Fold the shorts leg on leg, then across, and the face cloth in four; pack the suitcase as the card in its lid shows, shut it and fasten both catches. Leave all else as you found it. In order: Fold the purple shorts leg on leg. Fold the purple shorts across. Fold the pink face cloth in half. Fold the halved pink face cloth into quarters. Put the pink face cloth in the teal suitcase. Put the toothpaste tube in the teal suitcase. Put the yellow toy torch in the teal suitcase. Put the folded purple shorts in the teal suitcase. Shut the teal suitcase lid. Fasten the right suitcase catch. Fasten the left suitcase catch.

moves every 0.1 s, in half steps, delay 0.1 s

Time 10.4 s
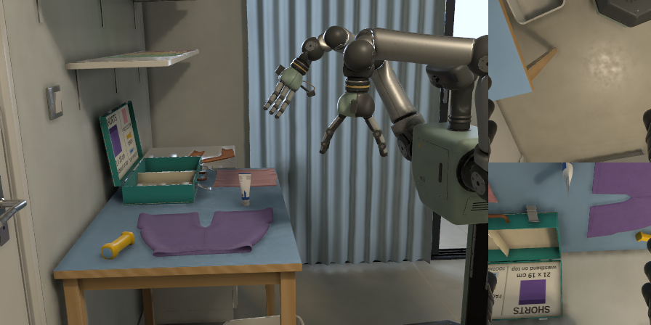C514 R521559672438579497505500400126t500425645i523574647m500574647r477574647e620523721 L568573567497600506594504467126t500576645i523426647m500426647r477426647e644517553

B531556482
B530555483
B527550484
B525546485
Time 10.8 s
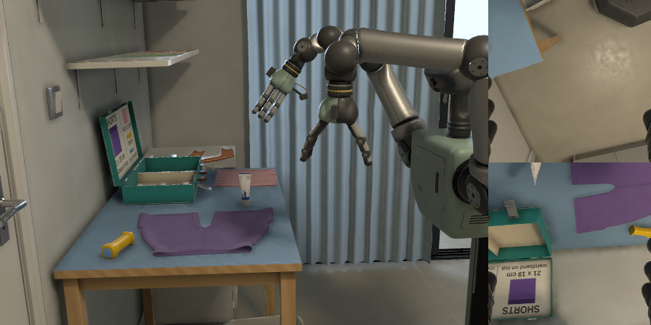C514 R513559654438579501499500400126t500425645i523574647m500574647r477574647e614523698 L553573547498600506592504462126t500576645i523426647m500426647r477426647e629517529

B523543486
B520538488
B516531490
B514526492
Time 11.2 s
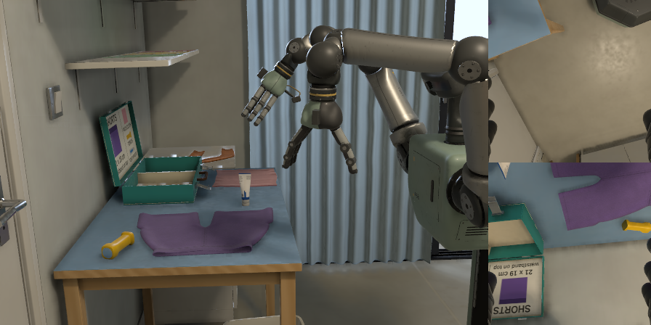C514 R505559640438579503495500400126t500425645i523574647m500574647r477574647e608523678 L541573531498600506591504458126t500576645i523426647m500426647r477426647e614517508

B511521493
B508515495
B504508498
hold
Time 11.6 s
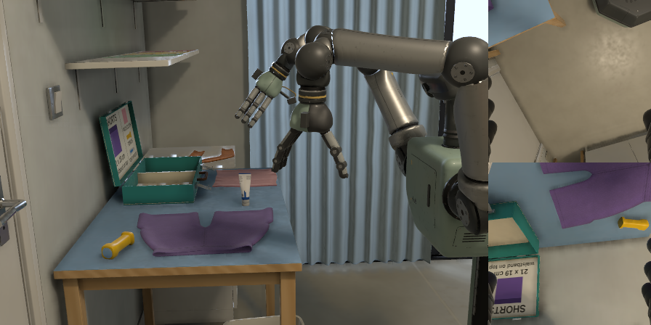C514 R502559635439579505493500400126t500425645i523574647m500574647r477574647e606523673 L536573525498600506590504456126t500576645i523426647m500426647r477426647e610517502

hold
hold
hold
hold
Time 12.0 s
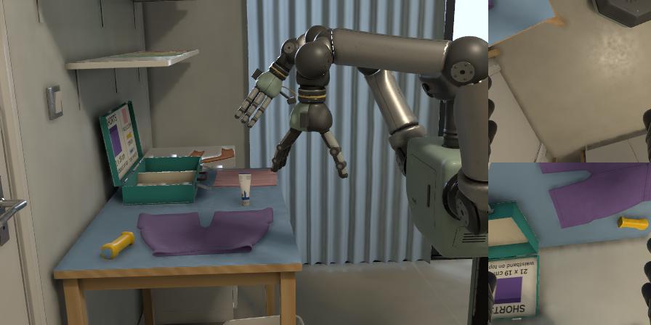C514 R502559635438579504493500400126t500425645i523574647m500574647r477574647e606523672 L536572526498600506590504456126t500576645i523426647m500426647r477426647e610517502

hold
hold
hold
B502501500
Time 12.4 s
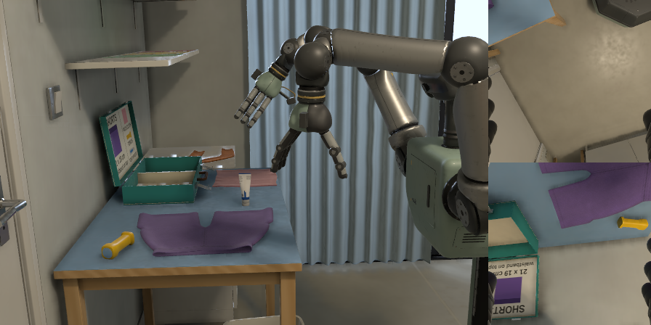C514 R502559635438579504493500400126t500425645i523574647m500574647r477574647e605523672 L536573525498600506590504456126t500576645i523426647m500426647r477426647e610517502

B510505500
B523511500
B535517500
B544522500
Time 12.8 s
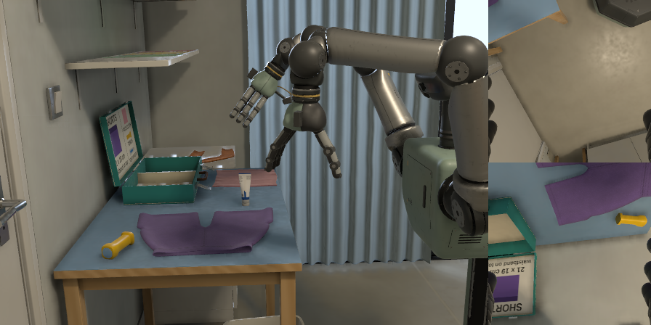C514 R497558633438578504493500400126t500425645i523574647m500574647r477574647e601523670 L530572523498600506590505456126t500576645i523426647m500426647r477426647e605517500

B551526499
B553527499
B551525500
B546523500
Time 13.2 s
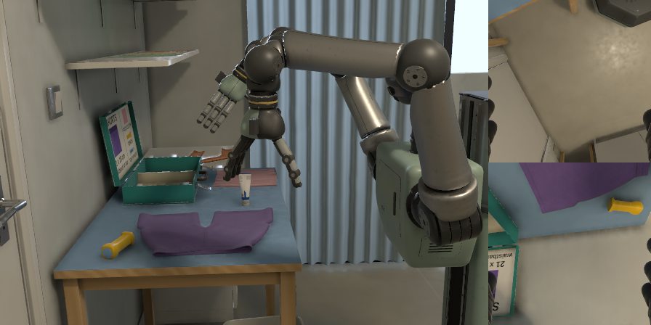C514 R473559621439579505493500400126t500425645i523574647m500574647r477574647e580523659 L507573511498600506590504456126t500576645i523426647m500426647r477426647e584517489

B537518499
B524512499
B511506500
hold
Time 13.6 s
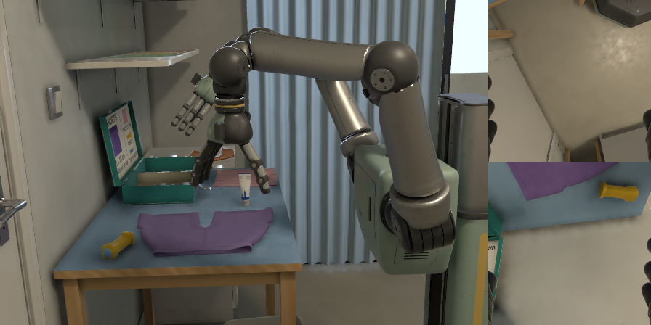C514 R459559614439579505493500400126t500425645i523574647m500574647r477574647e564523651 L492573504499600506590504456126t500576645i523426647m500426647r477426647e568517481

hold
hold
hold
hold
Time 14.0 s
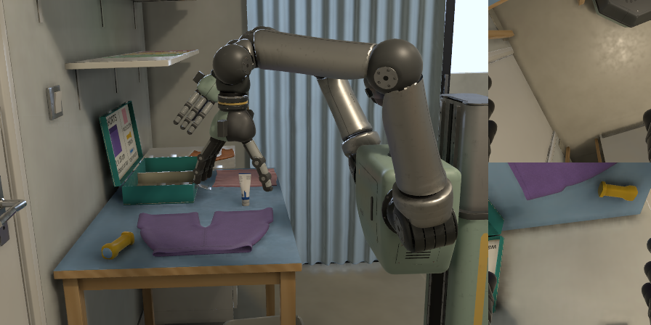C514 R460559614438579505493500400126t500425645i523574647m500574647r477574647e563523651 L493573505498600506590504456126t500576645i523426647m500426647r477426647e567517481

hold
hold
hold
hold
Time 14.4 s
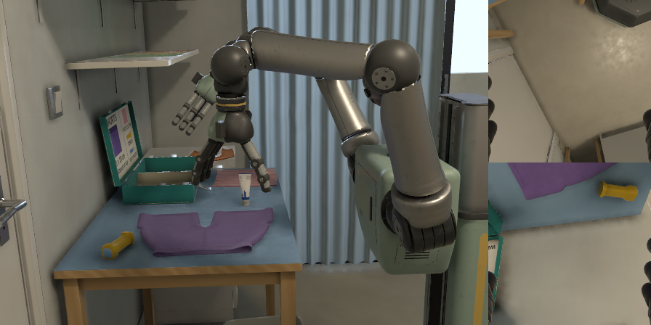C514 R460559614438579505493500400126t500425645i523574647m500574647r477574647e563523651 L493573504498600506590504456126t500576645i523426647m500426647r477426647e567517481

hold
hold
Re496496503 L502500500e499494494
Re495490507 Le498490484
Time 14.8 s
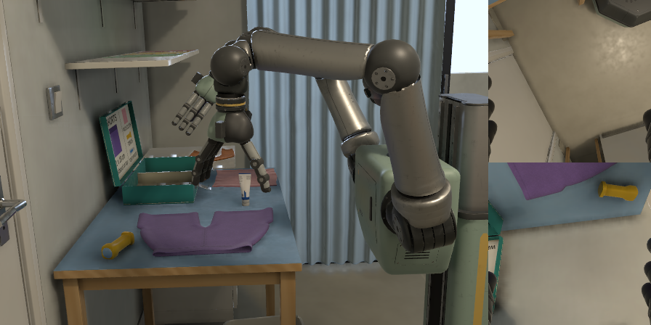C514 R460559614438579505493500400126t500425645i523574647m500574647r477574647e563523651 L493573504498600506590504456126t500576645i523426647m500426647r477426647e567517481

Re495486509 Le493490475
R502502500e494486511 Le490488470
Re492482513 Le490486468
Re492478513 L502500500e488482466
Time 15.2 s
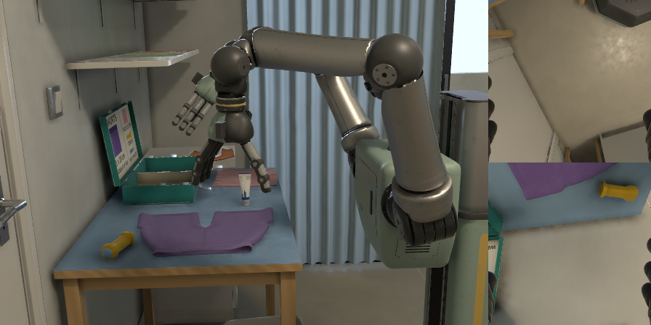C514 R460559614438579505493500400126t500425645i523574647m500574647r477574647e563520653 L493573504498600506590504456126t500576645i523426647m500426647r477426647e566514476

R504498499e492474515 Le487480464
Re490472515 L502500500e487478464
Re490472515 Le486478466
R502500500e488472515 Le486478468
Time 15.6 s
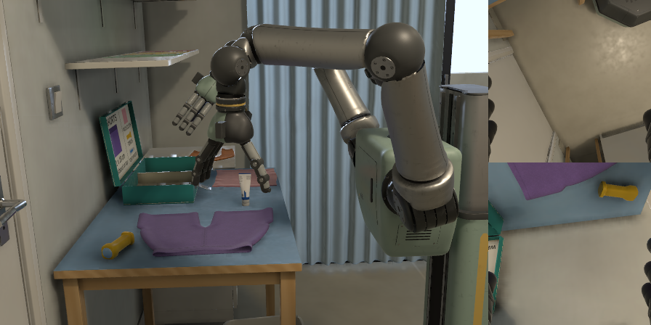C514 R460559614438579505493500400126t500425645i523574647m500574647r477574647e561513657 L493573504498600506590504456126t500576645i523426647m500426647r477426647e564509467

Re488472515 Le486478470
Re488472513 L504500501e486478472
Re488472511 Le487478476
Re488472511 L502498500e487478480
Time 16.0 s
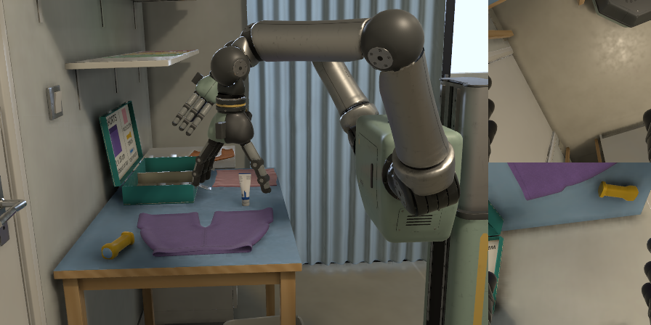C514 R460559614438579505493500400126t500425645i523574647m500574647r477574647e559507660 L493573504498600506590504456126t500576645i523426647m500426647r477426647e561503461

Re488472511 Le487476480
Re489472509 Le486478482
R504498501e489476507 Le488480484
Re491480505 L504498501e489484488
